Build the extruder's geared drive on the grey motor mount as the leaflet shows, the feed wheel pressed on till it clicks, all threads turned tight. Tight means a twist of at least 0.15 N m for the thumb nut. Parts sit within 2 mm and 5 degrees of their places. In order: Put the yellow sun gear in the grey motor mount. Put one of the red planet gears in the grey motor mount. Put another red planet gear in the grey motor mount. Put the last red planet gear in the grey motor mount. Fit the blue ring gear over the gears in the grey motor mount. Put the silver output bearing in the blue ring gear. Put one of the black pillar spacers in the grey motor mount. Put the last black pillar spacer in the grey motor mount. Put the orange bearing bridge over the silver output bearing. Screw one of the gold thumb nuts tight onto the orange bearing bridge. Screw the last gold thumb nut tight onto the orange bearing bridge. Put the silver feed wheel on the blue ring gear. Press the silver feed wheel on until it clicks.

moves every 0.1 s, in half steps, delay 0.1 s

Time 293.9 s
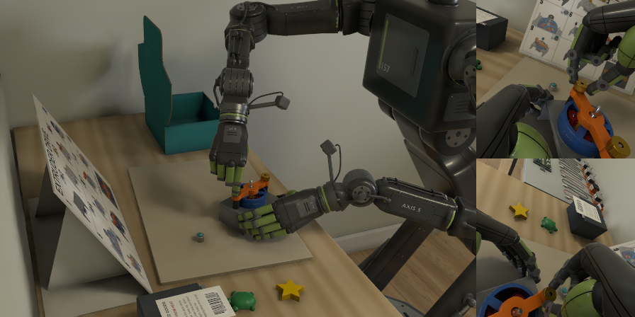C528 R508654502500600500487500401006t514531624i516560625m506544566r490540558l479540552e512590600 L521668504437553557568501574096t516516621i522389621m505389625r489397622l472396603e643657486

R500500500500574500500m500501498r499501499l500501499
R502500499500580500500
R502500499500594500500
R502498499500604500500t504512497r500502499
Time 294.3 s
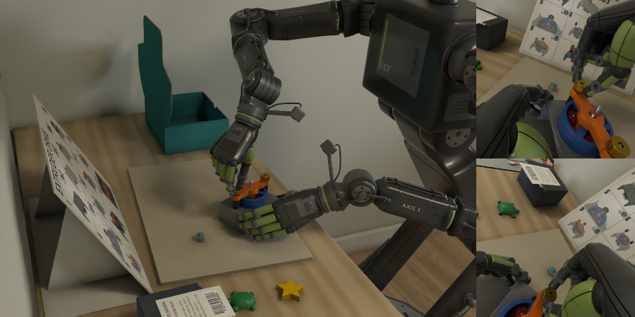C528 R508654502501600500428500431006t514531624i516560625m506545563r490541557l478541551e513595595 L521668504437553557568501574096t516516621i522389621m505389625r489397622l472396603e643657486

R502498499501608502500e516528417 Lt498487502m501513501
R503500498503610501500
R503498498503610501500e530522401
R504500500503608501500e533510403
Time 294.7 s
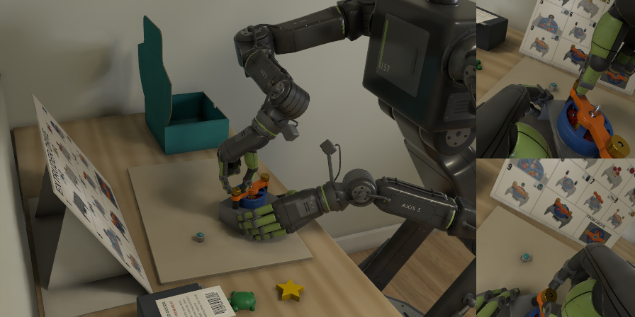C528 R508654502500600499400500504007t514531624i516559625m506545563r490543556l478541551e518601577 L521668504437553557568501574096t517515621i522389620m506389624r489397622l472396603e643657486

R506498498502608499500e533486406
R506498498502608499500e535476409
R503498498502608499500e537466413
R505496497502592499500t505512496e534466431
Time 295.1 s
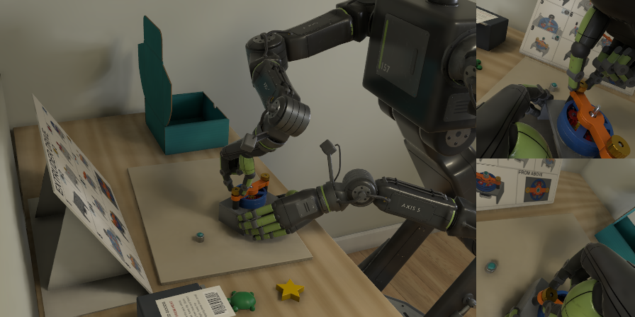C528 R508654502500600500427500568006t514531624i516560625m506545563r490543556l478541551e523599562 L521668504437553557567501574096t517515621i522389620m506389624r489397622l472396603e643657486

R503496498500550500500
R503496498500516500500
R503498501
hold
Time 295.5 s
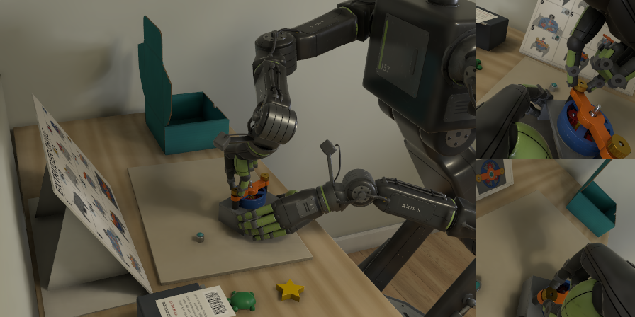C528 R508654502499600500452499588006t515532624i516561626m506545563r490543556l478541551e527595553 L521668504437553557567501574096t517515621i522389620m506389624r489397622l472396603e643657486

Rt503507499i501493498
Rt500501500i500499500
Rt500498500i500502500
Rt500496500i500503500
Rt500494500i500506500m500500502r500499501l500499501
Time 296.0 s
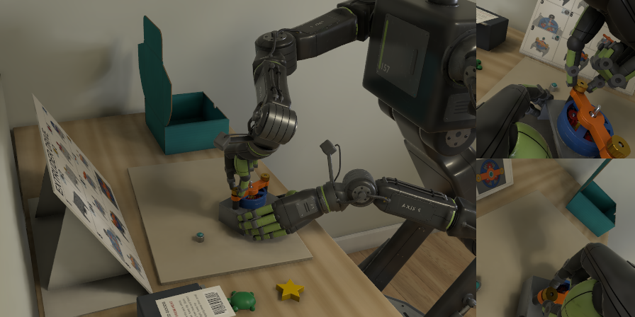C528 R508654502499600500452500588009t515531624i516563626m506545563r490543556l478541551e527595553 L521668504437553557568501574096t516515621i522389620m506389624r489397622l472396603e643657486

Rt500496500i499506499m500501504r500500503l501498503
Ri499504499m500500506r500499504l500498505
Ri499501500m500500506r500497504
R501496502500482500500r500498505l500500502
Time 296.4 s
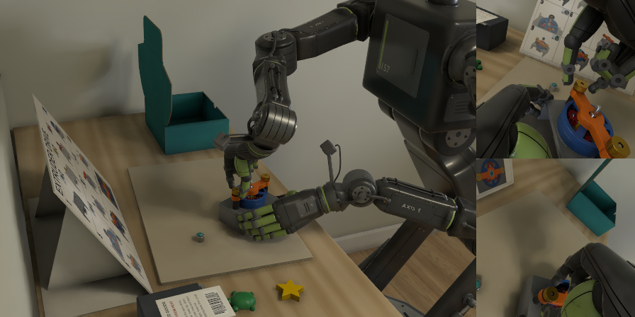C528 R508654501499600500452500588016t515526624i515569625m506545567r490542559l479540554e527595553 L521668504437553557568501574096t516515621i522389620m506389624r489397622l472396603e643657486

R501492502500440500500r500499505l501500502e472476534
R499492503499406498500m500500502e457468560
R499492506499394498500r500500502l500500502e457488577
R498492504500392500500m500500502r500500501l500500502e460488582
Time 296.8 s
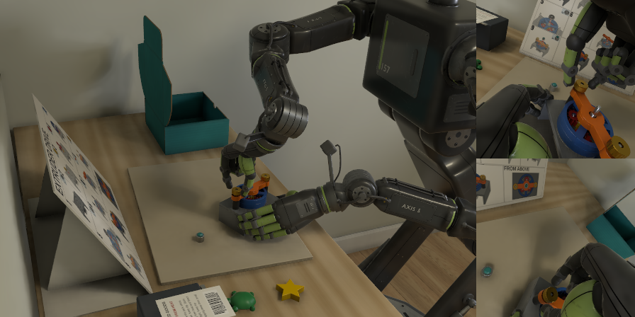C528 R508653501500600500422500562016t515526624i515569626m506545571r490540565l479539557e522591560 L521668504437553557568501574096t516515621i522389620m506389624r489397622l472396603e643657486

R499496503500392500500r500500501e464474585
R500498500500392500500m500499501
R500498500500392500500m500499501
R500498500499392498500e482476587
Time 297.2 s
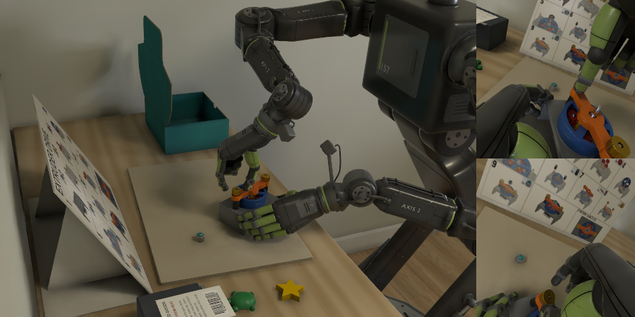C528 R508653502500600500401500485016t515526624i515569626m506544573r490540566l478539559e514587578 L521668504437553557568501574096t516515621i522389620m506389624r489397622l472396603e643658486

R500498500499392498500m500500501 Lm499513502
R500496500499398498500e494474561
R500498500497416499500
R499496498497432499500
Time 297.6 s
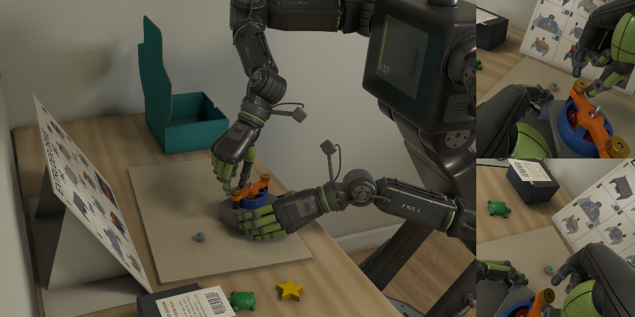C528 R508653502500600501442501418015t515526624i515569626m507544574r490540566l478539559e512582595 L521668504437553557568501574096t516515621i522389620m505389624r489397622l472396603e643658486

R499498498499438498500
R497496499500440500500
R499498498500442500500
R502498499500442500500
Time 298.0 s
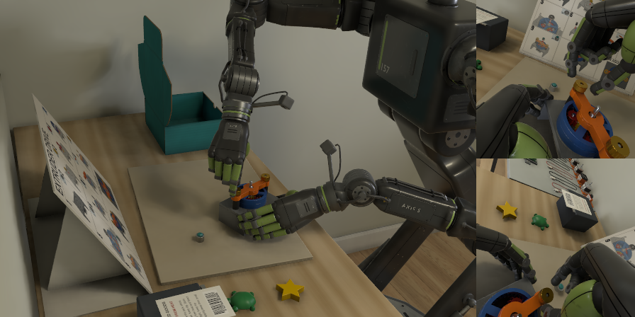C528 R507652502500600501487501401015t515526624i515569626m507544574r490540566l478539559e512580598 L521668504437553557567501574096t516515621i522389620m505389624r489397622l472396603e643658486

R504500500500440500500e505568492
R504500500500428500500e511590476
R503502501499418498500e518586453
R503506501497408499500
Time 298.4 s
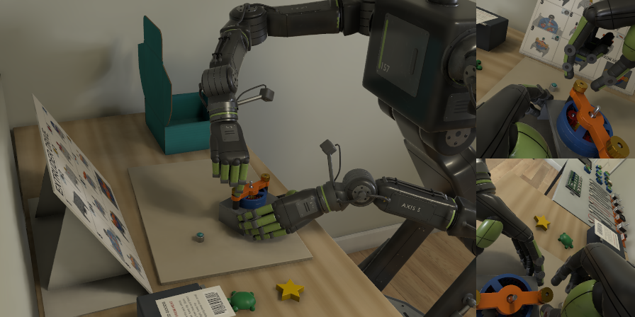C528 R507652501500600501533501406015t515526624i515569626m507544574r490540566l478539559e513593595 L521668504437553557567501574096t516515621i522389620m505389624r489397622l472396603e643657486

R504506500498398501500
R506502498498416501500
R503498498500458500500
hold
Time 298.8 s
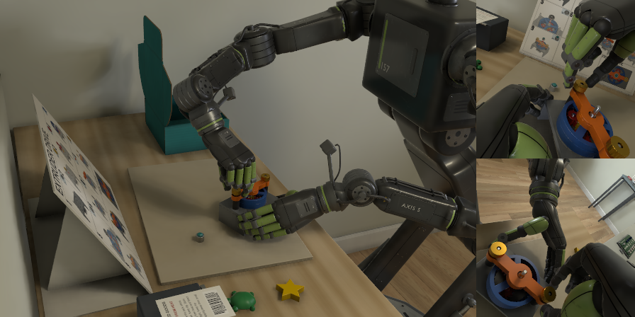C528 R508654501501600499586499449015t515526624i515569626m507544574r490540566l478539559e517599576 L521668504437553557568501574096t516515621i522389620m505389624r489397622l472396603e643657486

hold
hold
hold
Rt500504501i500494500
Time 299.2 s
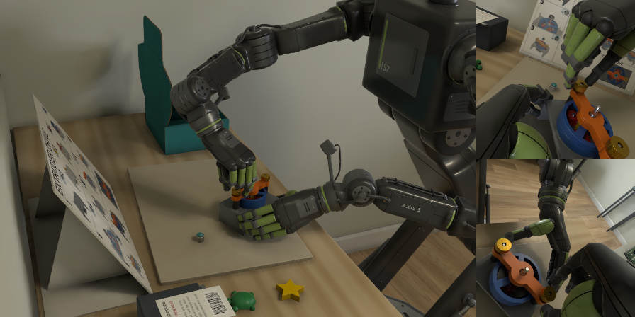C528 R508654501501600500587499451015t515526624i515569626m507544574r490540566l478539559e517599575 L521668504437553557568501574096t516515621i522389620m505389624r489397622l472396603e643657486

hold
Rt500504500i500494500
Rt501506500i501494500
Rt501506500i501493500
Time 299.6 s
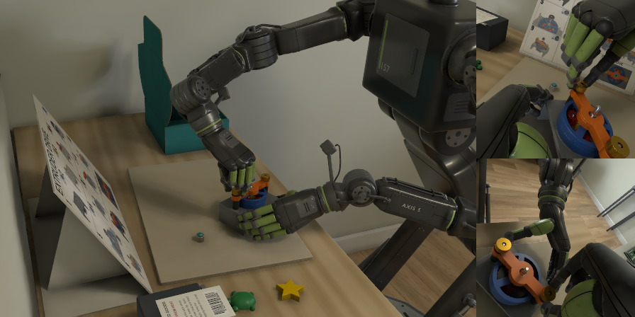C528 R508654501501600500587499451009t515530625i515563626m507544574r490540566l478539559e517599575 L521668504437553557568501574096t516515621i522389620m505389624r489397622l472396603e643657486

Rt500503500i500499500
Rt500504498i501493497m500500499
Rt501509497i502489496m500500497r500500497l501500498
R501500502500506500500t501512496i502485495 Lt500489502r499501501
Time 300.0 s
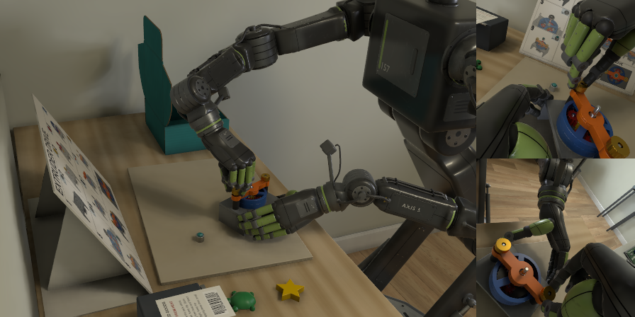C528 R508654501501600500587499451006t515532624i516561626m507544573r490540565l479539559e517599575 L521668504437553557568501574096t516515621i522389620m505389624r489397622l472396603e643657486

R499500503501544502500m500500497r500500497l501500497
R499500503501584502500t501512496m500500497r500500497e481506597
R500498504500594500500m500500497r500500497l501500498
R500498504500590500500i502488496m500500497r500500497l500500498
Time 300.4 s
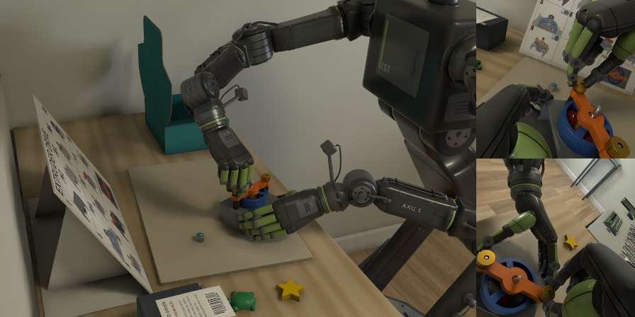C528 R507654501500600501560501420004t514533624i516559625m507544570r490540562l479539556e515600586 L521668504437553557568501574096t516515621i522389620m505389624r488397623l472396603e643657486

R501498502500584500500
R503498501498578501500t504511497m500500497r500501497l500500498
R504498500498574501500e498488530
R504498500500574500500m500500497r500501498l500501498
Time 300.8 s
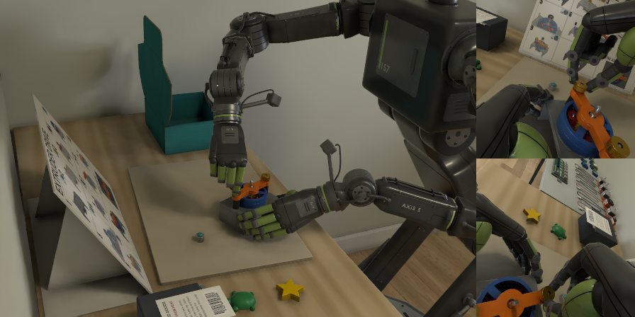C528 R507654502500600500504500400004t513533624i516559625m507544567r490540559l479539553e513597599 L521668504437553557568501574096t516515621i522389621m505389624r488397623l472396603e643657486

R504500500500574500500
R506500498500576500500i502490497m500500497r499501498
R506500498500586500500 Lr501500500
R505500497500600500500t505512497m500501499r499501499l500501499
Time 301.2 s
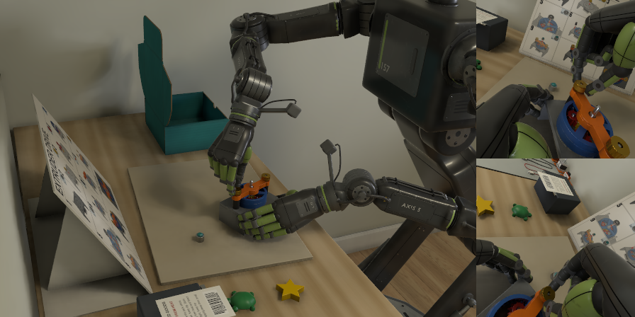C528 R507654502500600500442500418004t513533624i516559625m507544563r490542556l478540552e514599599 L521668504437553557568501574096t516515621i522389620m505389624r488397623l472396603e643657486

R505500497500608500500
R507500496503608501500e517526411
R507500496503608501500e524522400
R506500494503610501500e533524399 Lt497488502
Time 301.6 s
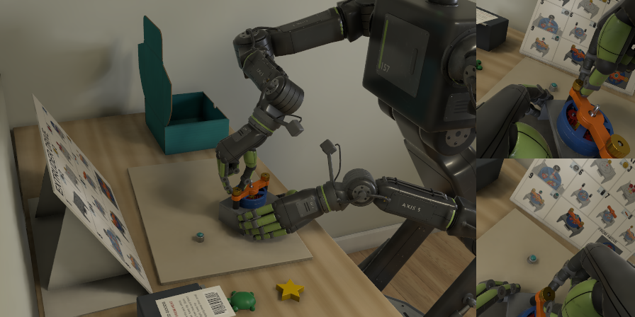C528 R508654502500600499401500485005t512532624i516558625m507545563r490542556l478541551e517605582 L521668504437553557567501574096t518515621i522389620m505389624r488397623l472396603e643657486

R507500496502610499500t507513497r500501499l500501500e533502399
R507500496502610499500e529470404
R504500495503608501500e530452405 Lt494488502r501500500
R504500495503608501500t509512496i501489496e533442410
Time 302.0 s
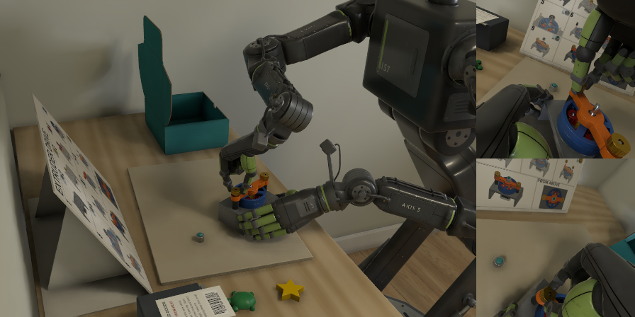C528 R508654502500600499415500553005t512533624i516559626m507545563r490543556l478542551e522603567 L521668504437553557567501574096t519515621i522388620m505389624r488397623l472396603e643657486

R502498496500582500500e527458438
R501496497500538500500
hold
Lt492488502i499514504m501513502
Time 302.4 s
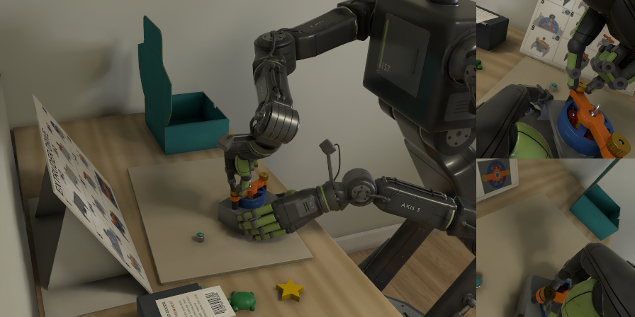C528 R508654502499600500448500586004t514534624i515560626m507545563r490543556l478542551e527595554 L521667504437553557567500574096t519515621i522388620m505390624r488397623l472396603e643657486

hold
Rt503505499i501495499
Rt500499500i500501500
Rt500498500i500502500
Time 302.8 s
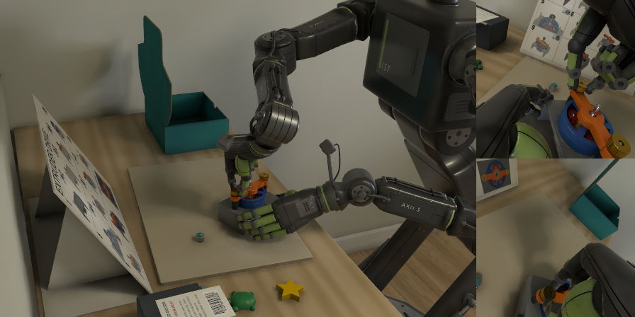C528 R508654502499600500448500586005t514533624i515561626m507545563r490543556l478542551e527596554 L521668504437553557567500574096t517515621i522389620m505389624r488397623l472396603e643657486

Rt501496500i500504500
Rt502493500i500506499m500499503r500498502l501499502
Rt502493500i500506499r500499503l500499502
Rt501497500i500503499m499499507r500498507l501498505
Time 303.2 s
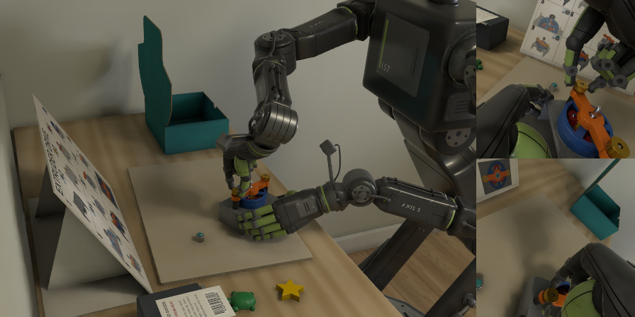C528 R508654501499600500448500586014t514527624i515567625m507545565r490542557l478542552e527595554 L521668504437553557567501574096t514515621i523389621m506389624r489397623l472396603e643657486

Ri500501500m499500506l500499503
R503496501500474500500m500500506l501499505
R501492502500434500500m500499504r500500502l501499504 Lt498489502i497514504m500514502
R499492503500408500500m500500503r500500502
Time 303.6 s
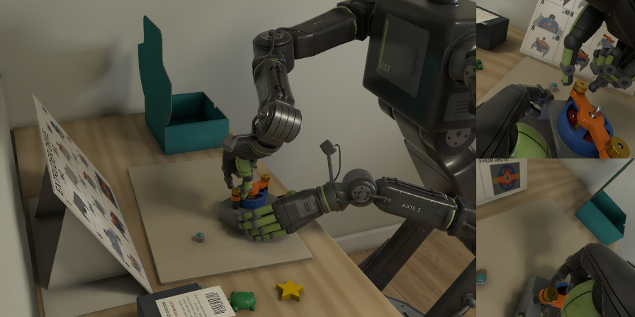C528 R508653501499600500430500571016t515525624i515569625m506544572r490540563l478540558e524594558 L521668504437553557567501574096t514515621i523389621m506389624r489397623l472396603e643657486

R499492503499400498500m500500502r500500502
R499494503499400498500r500500502
R499496503500400500500
R499498503500400500500 Lt499489502m499514502
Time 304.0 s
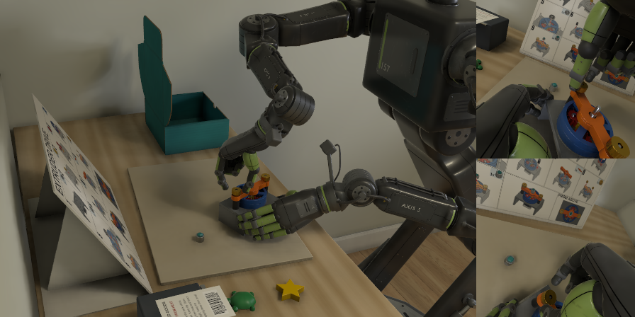C528 R508653501500600500400500503016t515525624i515569625m506543574r490540566l479539559e516589574 L521668504437553557567501574096t515515621i522389620m506389624r489397623l472396603e643657486

R498498501500400500500
R500498500500400500500e483482582
R500498500499400498500
R498498501499406498500e493480564
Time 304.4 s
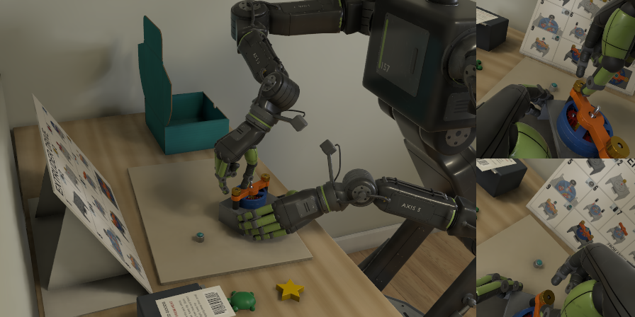C528 R508653501500600501419500441016t515525624i515569625m506543574r490540566l479539559e513586588 L521668504437553557567501574096t515515621i522389620m505389624r489397623l472396603e643657486

R500502500499414498500 Lt500489502
R500502500499422498500e498474523
R499502498499432498500
R496500498498440501500
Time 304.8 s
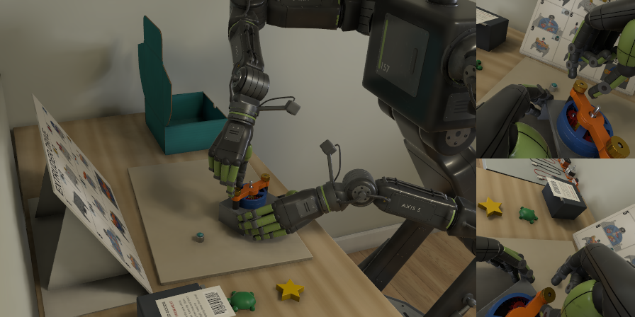C528 R508653502500600501470501405016t515525624i515569625m506543574r490540566l479539559e512581597 L521668504437553557567501574096t515515621i522389620m505389624r489397623l472396603e643657486

R499502498498442501500
R502502499497454499500
R503500501499478498500
hold
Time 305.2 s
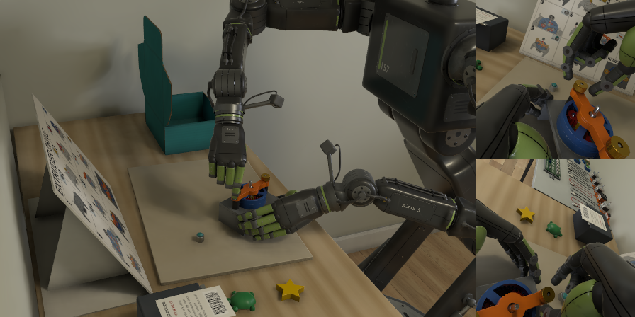C528 R507654501500600500506500400016t515525624i515569625m506543574r490540566l479539559e512584597 L521668504437553557567501574096t515515621i522389620m505389624r489397623l472396603e643657486

Lt501489502
hold
R503500501
R505500504
R508500505
hold
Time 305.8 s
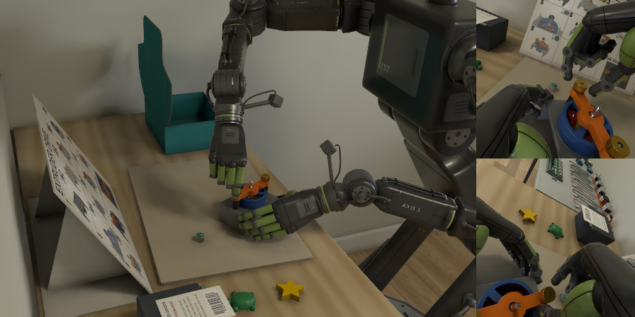C528 R508654502501600500506500400016t515525624i515569625m506543574r490540566l479539559e512584598 L521668504437553557568501574096t516515621i522389620m505389624r489397623l472396603e643657486

hold
hold
Rt500504500i500496500
hold
Ri500496500
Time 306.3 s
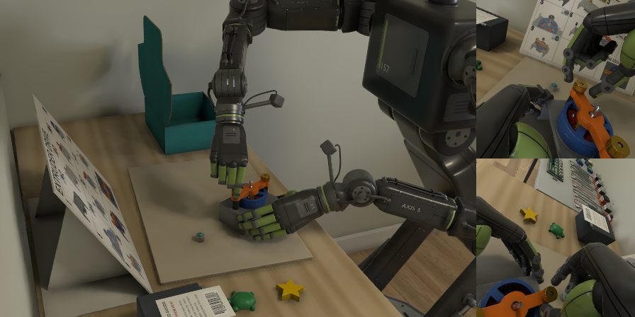C528 R508654502501600500506500400013t515527624i515567625m506543574r490540566l479539559e512584598 L521668504437553557568501574096t516515621i522389620m505389624r489397623l472396603e643657486

Rt500503500i500496500
Rt500503500i500496500
Rt500503500i500496500
Rt500503500i500495500
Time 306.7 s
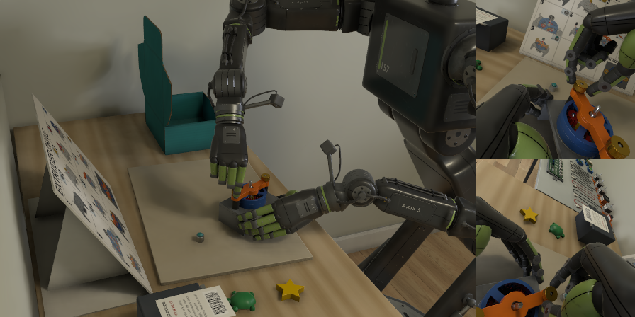C528 R508654502501600500506500400007t515531624i515563626m506544574r490540566l479539559e512584598 L521668504437553557568501574096t516515621i522389620m505389624r489397623l472396603e643657486

Ri500496499
Rt501510497i502489496m500500498r500500498l500500498
Rt502518494i503482493m500500497r500500497
R501498502500512500500t502520492i503481492m500500497l501500497
R501498502500536500500t502521493i503480493m500500497r500500497e500490507
R503500501501552502500m500500497r500500497l501501497e501514509
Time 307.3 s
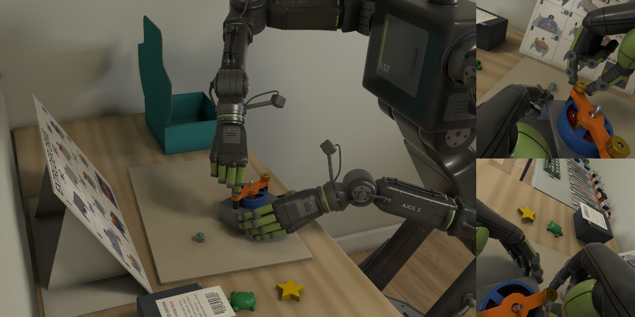C528 R508654502501600500499500400005t515533624i516560625m507544571r490540563l479539557e512584598 L521668504437553557568501574096t516515621i522389621m505389625r489397623l472396603e643657486

R503500501501560502500m500500497
R500500500500564500500m500500497r500500497l500500498
R500500500500566500500t504520493i504480492m500500497l500500498
R500498500500566500500m500500497r500501497l500500498
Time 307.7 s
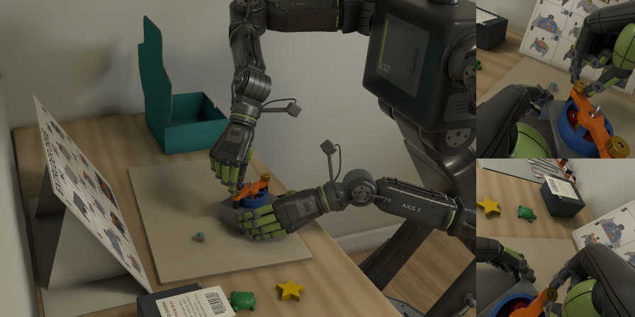C528 R508654502500600500456500410005t514532624i516560625m507544568r490540559l479540554e512586599 L521668504437553557568501574096t516515621i522389621m505389625r489397623l472396603e643657486

R503498501500564500500
R503500501500554500500m500500497l500501498
R503500501501530502500
Rt507520493m500501498r500501499l500501499
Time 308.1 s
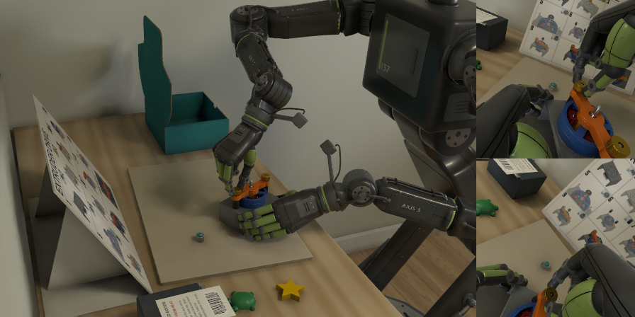C528 R508654502500600499423500436004t512533624i518560625m507544564r490541557l478541552e512591593 L521668504437553557568501574096t516515621i522389621m505390625r489397623l472396603e643657486

hold
R502498499t509521493r500501499l500501500
R503498501500506500500
R504498502500524500500 Lt501488503r500499500
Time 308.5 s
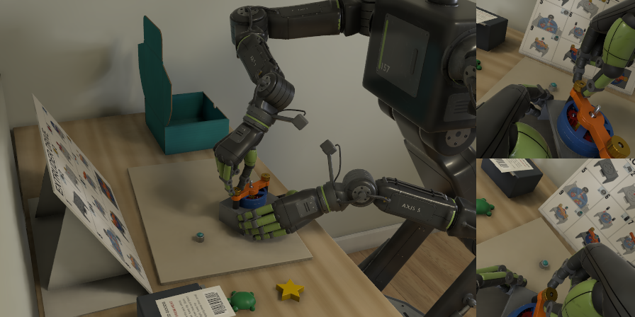C528 R508654502500600500422500438005t513532624i518560625m507545563r490542556l478542551e513591592 L521668504437553557568501574096t516515621i522389621m505390625r489397623l472396603e643657486

R504500502500532500500
hold
R503498501500506500500
hold
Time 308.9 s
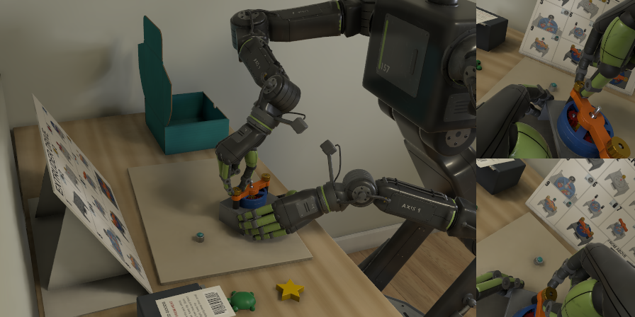C528 R508654502500600500413500451005t514533624i518560626m507545563r490542556l478542551e513592589 L521668504437553557568501574096t516516621i522389621m505390625r488397623l472396603e643657486

hold
R503500501500518500500t508521492r499501500
R504500500500534500500
R504498500500526500500
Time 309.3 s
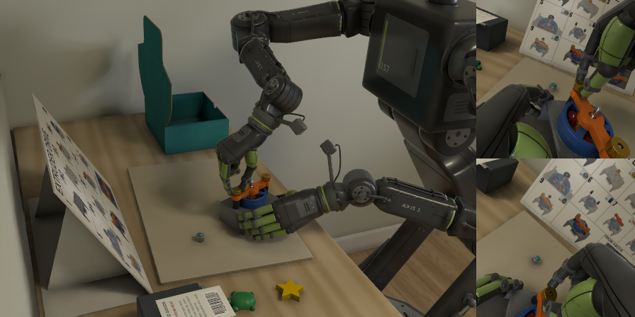C528 R508654503500600499409500459005t515533624i518560626m507545563r490542556l478542551e513593588 L521668504437553557568501574096t517516621i522389621m505390625r488397623l472396603e643657486

hold
hold
R503498501502518499500t509520493
R504498500502534499500e507504470
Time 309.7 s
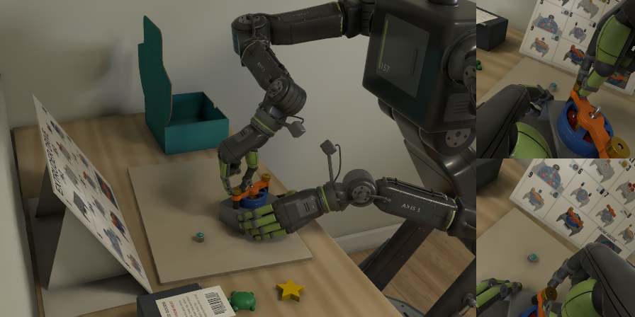C528 R508654503500600500405500468005t515533624i518560626m507545563r489543556l478542551e514594586 L521668504437553557568501574096t517516621i522389621m505390625r488397623l472396603e643657486

R504500500500526500500
hold
Lt499487503
hold
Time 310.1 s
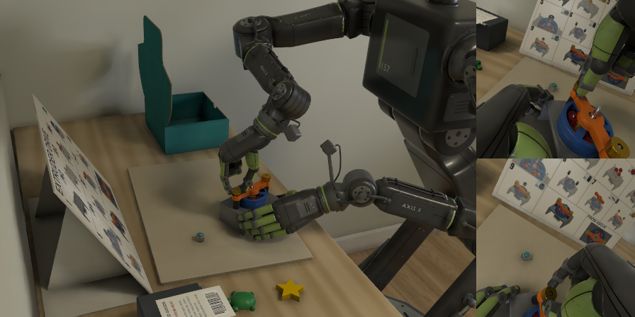C528 R508654503500600500402500482005t516533624i518561626m507545563r489543556l478542551e515595582 L521668504437553557568501574096t517516621i522389621m505390625r488397623l472396603e643657486

R503498498500502500500
R503498498500518500500t509521492
R503500498500532500500
R503500498500524500500
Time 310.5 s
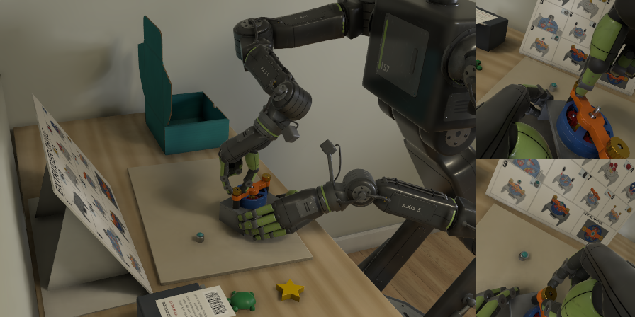C528 R508654503500600500400500494005t516533624i518560626m507545563r489543556l478542551e516596578 L521668504437553557568501574096t517516621i522389621m505390625r488397623l472396603e643657486

R503498498500510500500
hold
hold
R502500499500518500500
